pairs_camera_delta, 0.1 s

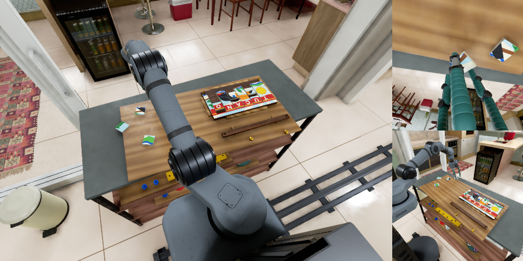R -210 -200 979, 10 33 94, -34 90 -28, 58. Base. Camera 767, 0 -57 -82

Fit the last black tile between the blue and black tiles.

position x=+23 y=-9 z=-7 rotation rx=+0.2 ry=-10.3 rz=-15.5 grip=-7
